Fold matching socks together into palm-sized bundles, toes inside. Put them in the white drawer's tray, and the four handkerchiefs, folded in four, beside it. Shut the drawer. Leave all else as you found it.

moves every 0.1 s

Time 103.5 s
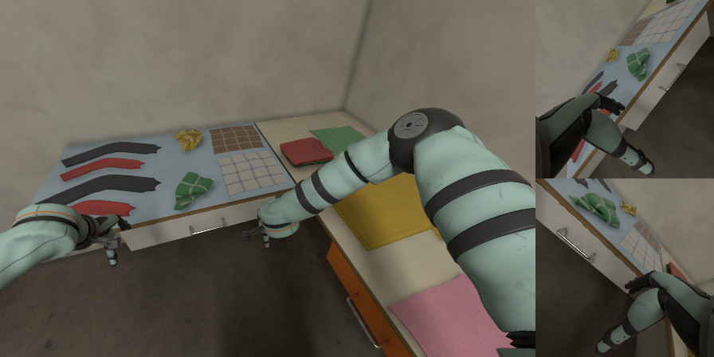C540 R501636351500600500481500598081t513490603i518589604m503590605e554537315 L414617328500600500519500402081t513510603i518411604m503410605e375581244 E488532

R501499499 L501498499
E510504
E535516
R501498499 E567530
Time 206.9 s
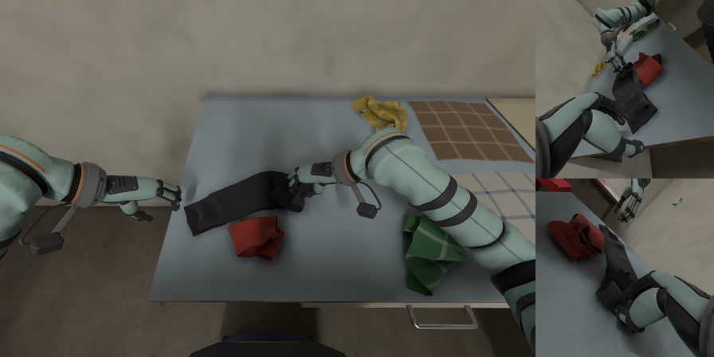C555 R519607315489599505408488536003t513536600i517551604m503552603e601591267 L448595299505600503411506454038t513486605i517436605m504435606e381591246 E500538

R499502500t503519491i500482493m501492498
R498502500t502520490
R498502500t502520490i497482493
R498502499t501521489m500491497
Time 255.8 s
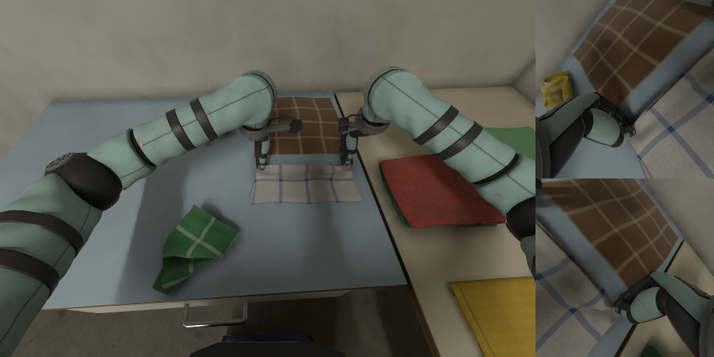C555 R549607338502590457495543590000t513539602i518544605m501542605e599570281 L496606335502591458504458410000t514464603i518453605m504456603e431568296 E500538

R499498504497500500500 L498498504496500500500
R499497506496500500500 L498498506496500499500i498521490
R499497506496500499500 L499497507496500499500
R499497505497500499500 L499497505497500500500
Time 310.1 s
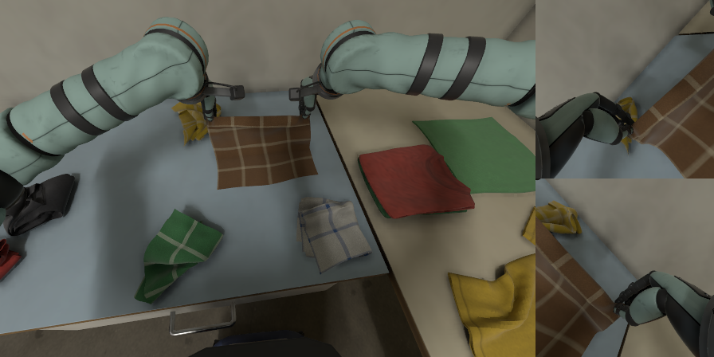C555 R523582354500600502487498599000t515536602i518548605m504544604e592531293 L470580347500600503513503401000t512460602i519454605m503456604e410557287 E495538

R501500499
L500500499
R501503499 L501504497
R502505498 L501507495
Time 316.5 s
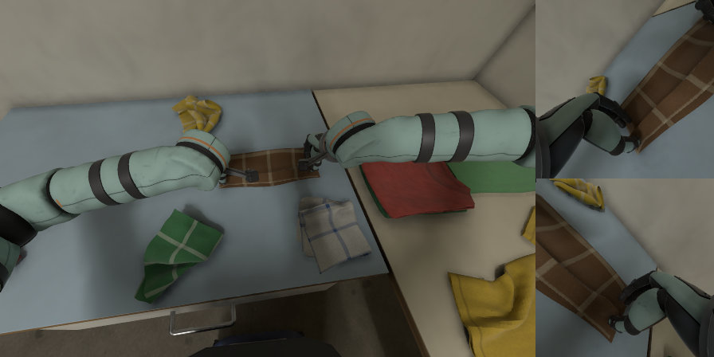C555 R529605337500600503487497599031t513518604i518561605m503562605e601541289 L475605327500600503513503401027t513480604i518441605m503440605e407572282 E495538

R499481499i500503500 L500481498t500503500i500497500m500498500
R500480499t500498500i500502500m500501500 L499479498t500503500i500497500m500498500
R500481499t500498500m500501500 L499481499i500498500
R500484499 L500484500t500503500i500497500m500497500
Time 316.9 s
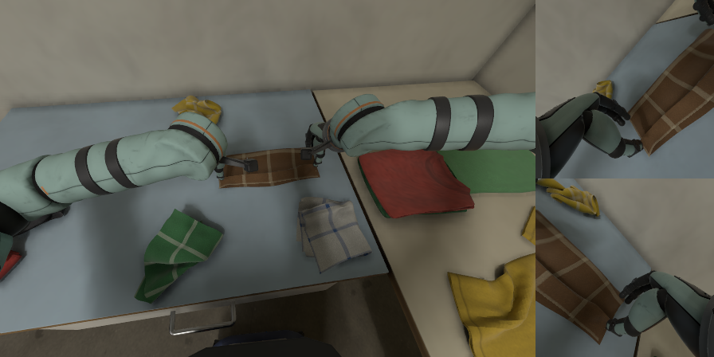C555 R529598337500600503487497599038t513514605i518565605m503565605e601536288 L475597327500600503513503401036t513485605i518436605m503436605e407567284 E495538

R499488499 L500489499
L500493499
R500497499
hold
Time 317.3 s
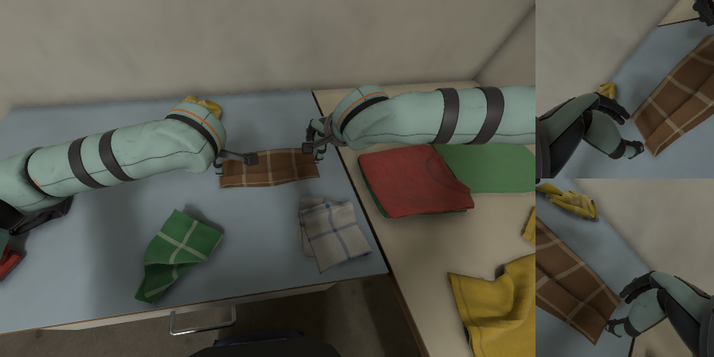C555 R529595337500600503487497599040t512513605i518565606m503565605e601534288 L475595327500600503513503401040t513487604i518434605m503434605e407565284 E495538

hold
R497501498t500501500i500499500 L502501499t500498500i500502500m500503500
R494503497501500500500t500503500i500497500m500498500 L506503500t500494500i500504500m500502500
R492506496t500505499m500499500 L509506501501500500500t500497500i500502500m500502500
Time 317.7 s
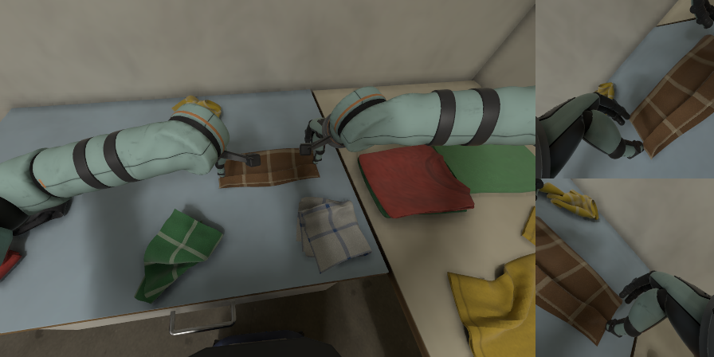C555 R528596337500600503487497599039t513514605i518565606m503565605e600535289 L477596327500600503513503401037t513485604i518436605m503436605e408565285 E495538

R490508495501500500500t501511498i500494499m500497499 L511508502502500500500t500495500i500505500m500505500
R490509495t500503500i500498500m500497500 L512509502t500495499m500503499
R491509496501500500500t500506499i500495499 L510509501501500500500t501487497i500509498m500505498
R495508497t500498501i500500501m500499501 L506508500t500497500i500503500m500503500
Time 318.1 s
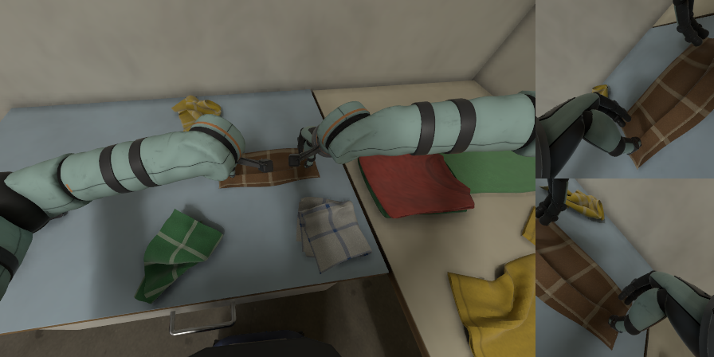C555 R524600335500600504487496599028t513520604i518560605m503562605e597538291 L481600329499600504513505401025t513479604i518441605m503440605e413569285 E495538

R498508497501500500500t500501500i500498500 L503508499501500500500t500495499i500504499m500503500
R499508498t500497500i500501500m500499500 L500508499t499504501i500499501m500500501
R499508499t500498500 L499508499t500499500i500502500m500501500
R500508499i500501500 L500507499t501491498i500506499m500503499
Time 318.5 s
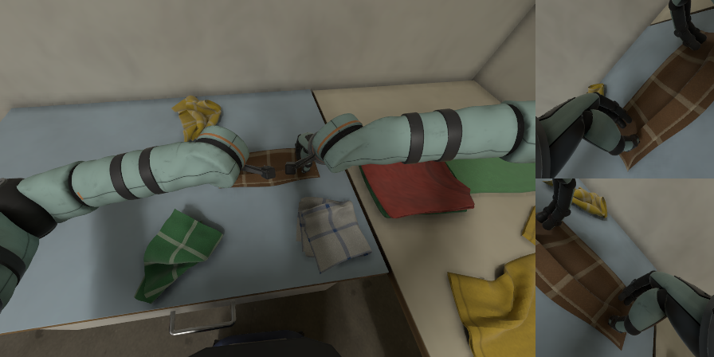C555 R523604335500600505487495599028t513519604i518559605m503561605e596541292 L482605329499600505513505401021t513477604i518444605m503442605e413571285 E495538

R500507499 L500506499t500502501i500499500m500501500
R500504499 L500504499
R500502499 L500502498
L500501498t500505501
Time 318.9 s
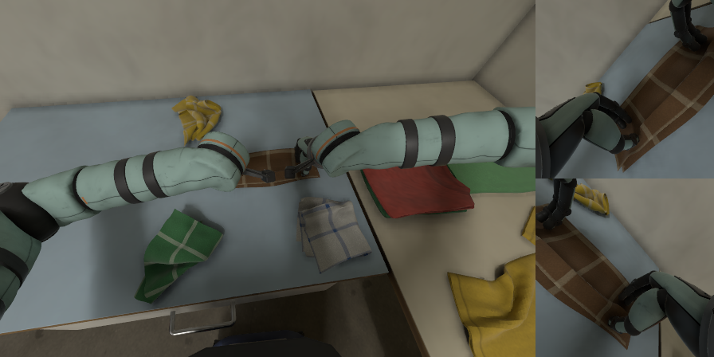C555 R523607335500600505487495599029t513519604i518560605m503561605e596542292 L482607329499600505513505401019t513475604i518443605m503443605e413573284 E495538

Lt500506501
Rt500499501
Lt499507501
Lt499508501
R500501499499500500500 L499502499497500500500
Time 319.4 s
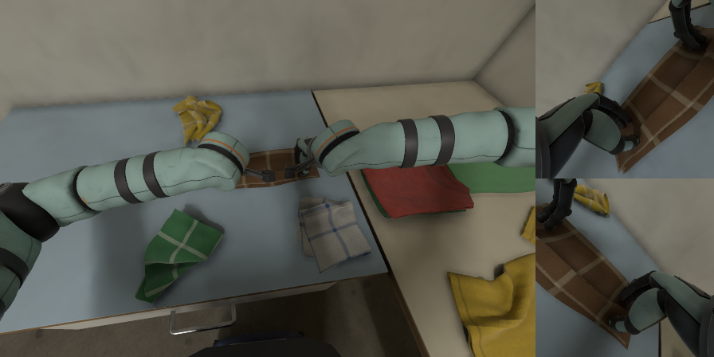C555 R523607335500600504487495599028t513519605i518560605m503561605e596542293 L482607329499600505513505401021t513477604i518443605m503443605e413573285 E495538

R500502500497500500500t500496500i500502500m500502500 L499502500495500499500t500510501i500497500m500497500
L500502500496500499500t500511501
Rt500494500i500502500 L500502500t500512501i500497500m500496500
R499501501t500492500i500503500m500503500 L500502500t500512501i500497501
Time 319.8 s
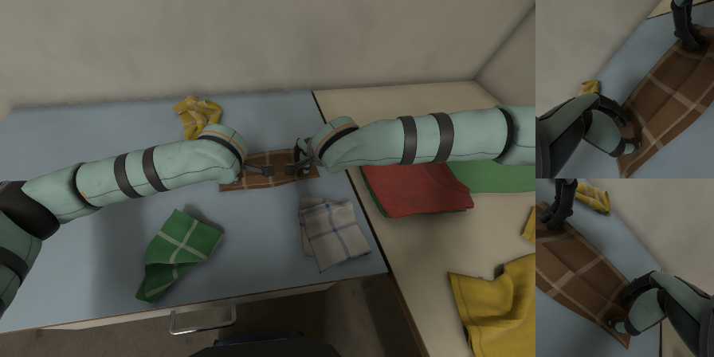C555 R523607336500600502487498599032t512518604i518562605m503562605e596542293 L482607330500600500513500401030t513482604i518440605m503440605e414572285 E495538

Rt500492501 L499502501t500512500i500497500m500497500
R500501501t501490501i500505500m500504500 L499502501t500512500i500496500m500496500
R500501502i500503500m500502500 L499502501
R499501503t501488500i500505500m500504500 L500502502t500511500i500495500m500496500
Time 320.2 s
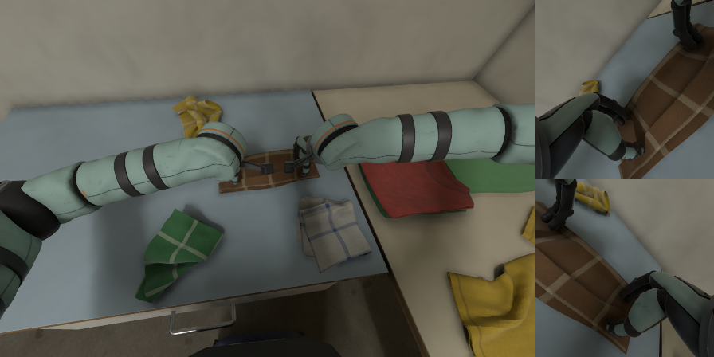C555 R523607337500600502487498599042t512512605i518566605m503566605e596542293 L482607331500600500513500401041t513490604i518436605m503436605e414572285 E495538

R499501503t501491500i500502500m500502500 L500502502501500500500i500495500m500496500
R500501502t501488499i500505500m500505500 L500501502t500509500i500494500m500495500
R500501502i500503500 L499501502t500508500i500494500m500495501
R499501502t501490499i500505500m500505500 L499501502t500508500i500493500m500493501
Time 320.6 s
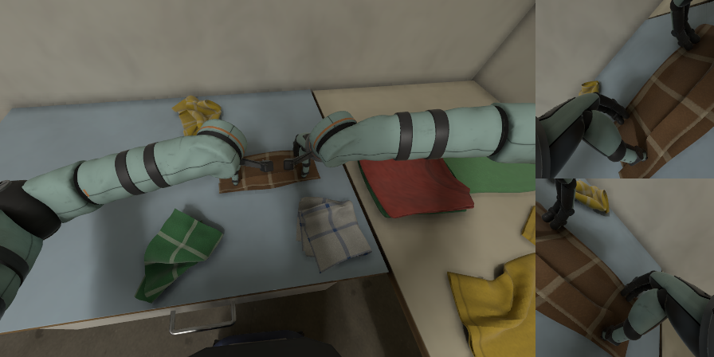C555 R523607339500600502487498599056t513502604i518570605m503571605e595542293 L482607332501600500513500401050t512496604i518433605m503434605e414572285 E495538

R499500502i500504500m500505500 L499501503i500492500m500491501
R499500502t500493499i500505500m500505500 Lt501506499i500490500m500489500
R499500502i500505500m500505500 L499501502t501506499i500489500m500487500
Rt500496500i500504500m501506500 Lt501507499i500489499m500488500
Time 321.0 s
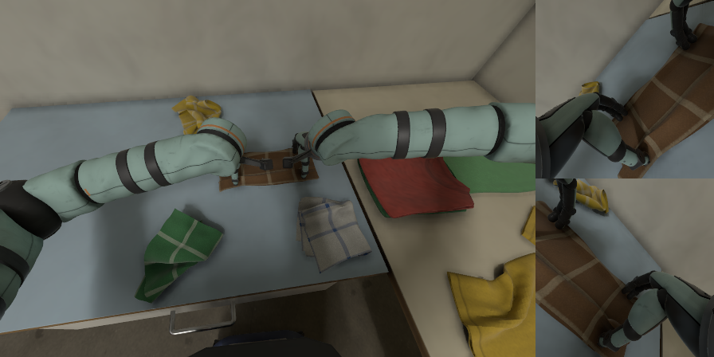C555 R522607340500600502487498599068t513495603i518576605m503575605e595543294 L482607333500600500513500401065t513502604i518424605m504424605e414572285 E495538

R500500500t500498500m501506500 Lt501504500i500492499m500491500
Rt500500501 Lt500498501i500498500m500497501
Rt500501500 Lt500488501i500507501m500504500
Rt499503501m500501500 L500501499500500500500t500478500i500515501m500509500
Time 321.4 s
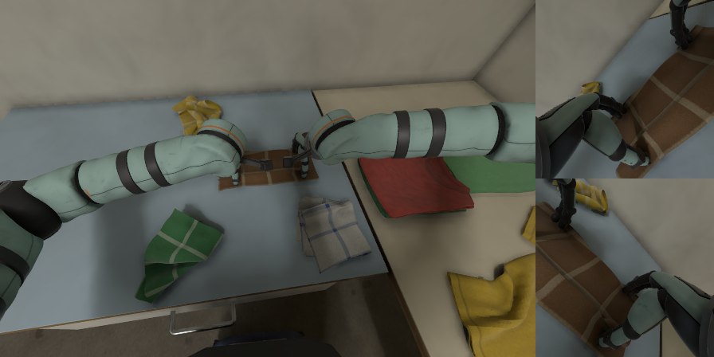C555 R522607340500600502487498599071t513495604i518578605m504580605e595543294 L482607334500600501513501401065t513499605i518423605m504421605e414572285 E495538

Rt500509501i500497500m500497500 L500501500t501469498i499521500m500513500
Rt500514501i500493500m500495500 Lt502471497i499518499m500512500
Rt500518501i499491500m500494500 Lt501482497i500513498m500511499
R500498500t500514501m500495500e498497501 L499499499t500492498i500511498m500511499
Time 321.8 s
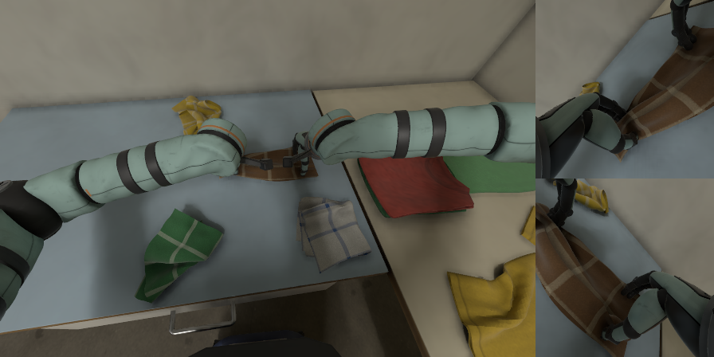C555 R522607340500600501487498599055t513505605i518570605m504575605e595543294 L482607334500600501513501401020t514472602i517441605m504436604e414572285 E495538

R501493500t500509500i500496500m500496500 L499493498t499500500i500506499
R501487499501499500500 L499486498t499503501i500502500m500504500
R502482498501498500500t500497499i500502500m499500500 L498482498500502500500t499510502i500493501m500496501
R503481498500496500500t500494500i500505500 L495481497500504500500t500511502m500496501
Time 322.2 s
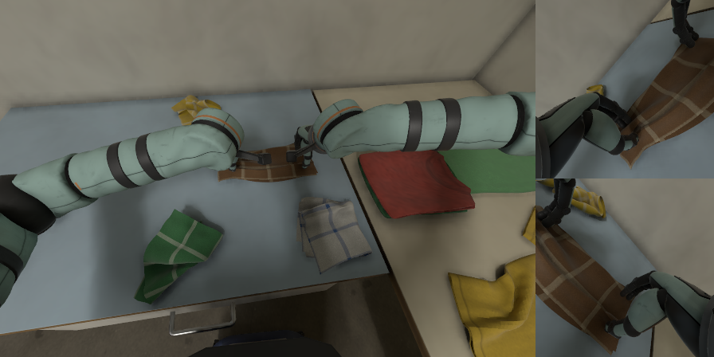C555 R523601339499600502485498599048t513511605i518569605m504573605e596539292 L481602333500600501511501401022t513476603i517442604m504440604e413570285 E495538

R505481499500493500500t500493500i500506500 L492481497500507500500t500517501i500487501m500489501
R506482500500490500500t500498500i500501500m500498500 L490482497501510500500t500507501i500496501m500497501
R507483501500489500500 L488483498501511500500t500509500i500493500m500493500
R507485501500489500500t500504500i500496500m500496500 L488485498500511500500t500502500i500498500m500499500
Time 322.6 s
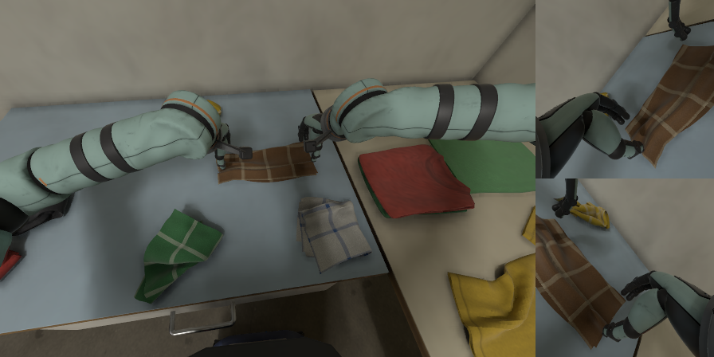C555 R526594340499600502470498595052t513507605i517572605m503572605e601535289 L476594333500600502496502400042t513488604i517434605m504433605e407566284 E495538

R505489500500490500500t500505500m500498500 L491489498500510500500t500503500i500497500m500497500
R503493499499493500500t499500500i500499500 L494493498500507500500m500499500
R501496499499496500500t500504500i500497500m500498500 L497496499
R500498500500499500500t500513498i500491499m500495499 L499498499500501500500
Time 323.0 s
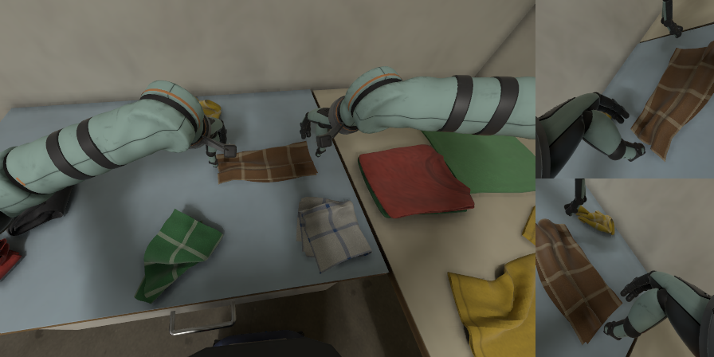C555 R527592340499600501461498592046t513510605i517569605m503569605e603534286 L474592332501600502487502401046t513490604i517432605m504431605e403565282 E495538

Rt500501500i500499500m500499500
hold
R500499498500501500500t500495500i500503500m500500501 L500499499500499500500t500498500
R500500497500503500500t500498500 L500500498500496500500t500492500i500504500m500502500
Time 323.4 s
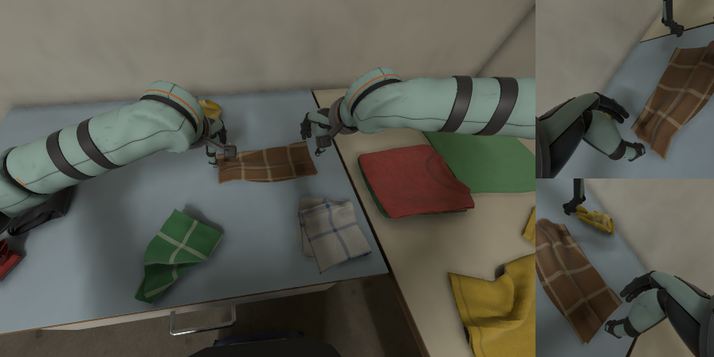C555 R527592340499600501463498593043t513512604i518567605m503568605e603534286 L474592332500600502489502401045t513489604i517432605m504431605e403565282 E495538

R500502497500506500500m500499500 L500502497500494500500t500496500m500504500
R500505496500508500500t500505500i500496500m500499500 L501504496500493500500t500496500i500505500m500505500
R500506495500509500500t500501500i500499500m500499500 L502506495500491500500t500496500i500505500m500505500
R500507495500509500500t500503500i500498500m500499500 L502508494500490500500i500505500m500505500
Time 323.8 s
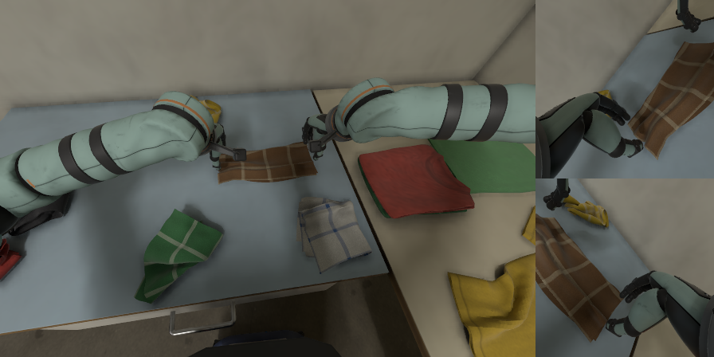C555 R528595339499600501474498597039t513514604i517565605m503567605e602535287 L475595331500600502501502400034t513484605i517438605m504437605e404565283 E495538

R500508495501509499500t501511498i500493499m500495499 L501509494500491500500t500496500i500505500m500505500
R500509495501508499500t500503500i500496500m500496500 L501508495500492500500t500496500i500504500m500505500
R499508496500507500500t500502500i500497500m500495500 L500508496500493500500t500496500i500504500m500505500
R499507497t500503500i500498500m500498500 L500508497500496500500t500497499i500503499m500501499
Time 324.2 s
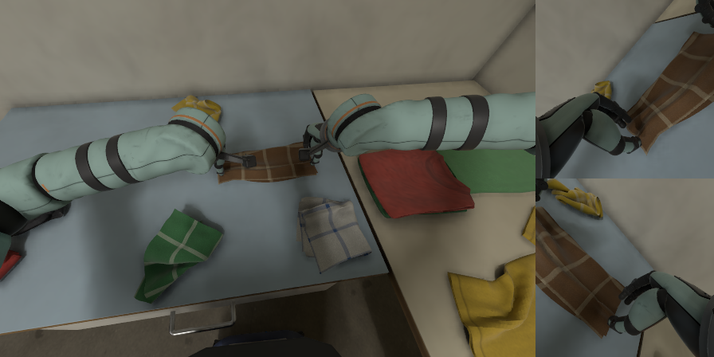C555 R528599337500600502485498599030t513519604i517561605m503562605e600537289 L475600329500600502512502401024t513479605i517443605m504442605e407567283 E495538

R500508498500502500500t499499500i500500501m500499500 L500508498500498500500t501489497i500508498m500504499
R500509499t500502500i500498500m500499500 L500509499t499500500i500501500m499500500
R500509499t499498500i500501500 L500509499t500495499i500503500m500502500
R500508499 L500508499t499504502i500497501m500500501
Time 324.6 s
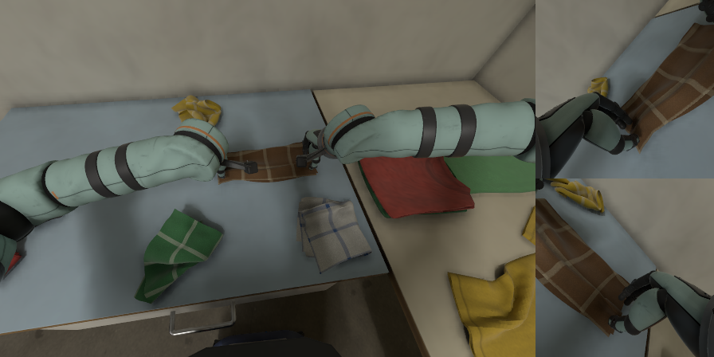C555 R528604337500600502487498599028t513520604i517560605m503561605e600539290 L475604329500600502513502401017t513475603i517446605m503444605e407570283 E495538

R500507499 L500507499t500502501
R500504499e497501502 L500504499
R500502499 L500502499
hold
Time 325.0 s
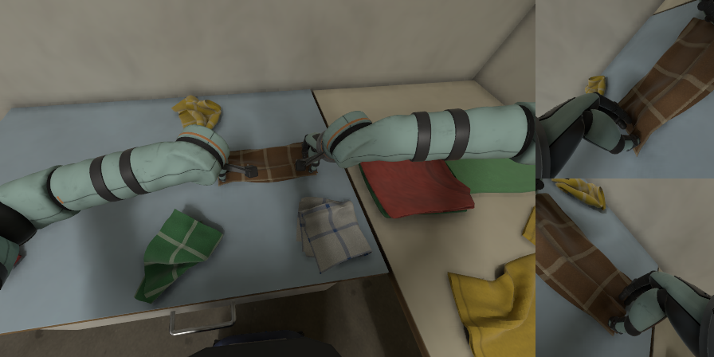C555 R528606337500600502487498599030t512518604i517561605m503561605e599540290 L475606329500600502513502401020t513477605i517444605m503444605e407571282 E495538

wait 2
Rt500502500i500497500m500497500 Lt500498500i500501500m500501500
Rt501505500m500498500 Lt500494499i500503499m500502499
Rt500500501i500500501m500499500 Lt501490498i500506499m500504499
Rt500503500i500498500m500499500
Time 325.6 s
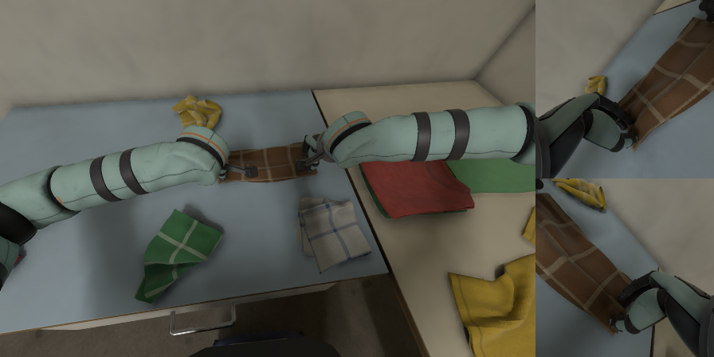C555 R528606337500600502487498599026t513521604i517559606m503559605e599540290 L475606329500600502513502401011t513471604i517448604m504446605e407571282 E495538

Rt501510498i500493499m500495499 Lt501491497i500506499m500504499
Rt500503500i500496500m500497500 Lt500492497i500506498m500504499
Rt500507499i500494499 Lt500495498i500503499
Rt499497501i500501501 Lt499500500i500501500m500501500
Rt500502499i500497499m500499499 Lt500497500i500502500m500501500
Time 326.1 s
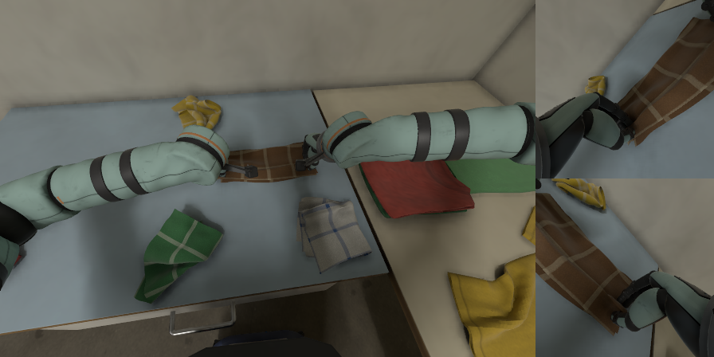C555 R528606337500600502487498599016t513526604i517553605m503555605e599540290 L475606329500600502513502401000t514464602i517452604m504451604e407571282 E495538

Rt500498500i500500501m500499500 Lt500496499i500503499m500501500
Rt500501500i500498500 Lt500496499
Rt501508498i500495498m500498499 Lt500498500i500502499m500501500
Rt501515495i500490496m500495498 Lt500501500i500501500
Rt500497501i500501500m500501500 Lt500502501i500500501m500500501
Rt500497501i500501501m500500501 Lt499503501m500499501
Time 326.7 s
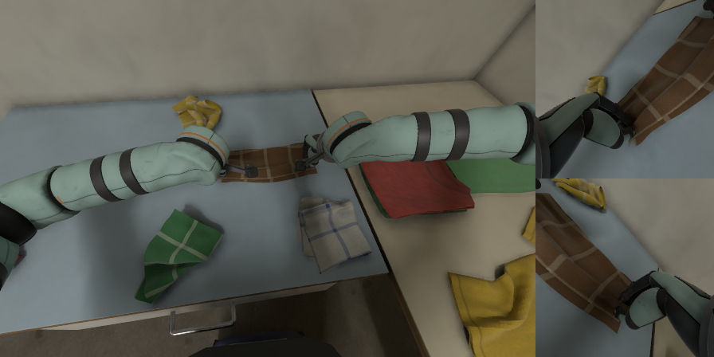C555 R528606337500600502487498599003t513534601i518547603m503552604e599540290 L475606329500600502513502401000t514465602i517452604m504452604e407571282 E495538

Rt500499501i500499501m500500501 Lt499504502i500499501
Rt501510497i500492498m500496499 Lt500499500i500502499m500501500
Rt502519493i499487495m500493498
Rt503523489i499484493m501491497 Lt501494498i500504498m500503499
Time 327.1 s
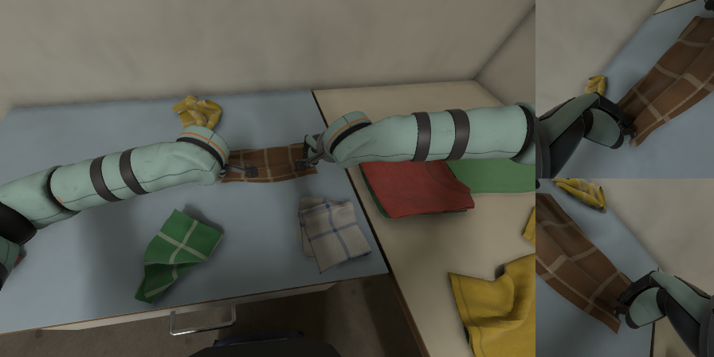C555 R528606337500600502487498599001t514534602i518546604m503550604e599540290 L475606329500600502513502401001t513466603i517453604m504452605e407571282 E495538

Lt501490496i500506498m500504498
Rt503523488i499482492m500494498 Lt502483492i499511495m500506497
Rt504523487i499481491m500495498 Lt503475486i499517492m500508496
Rt504523487m500494497
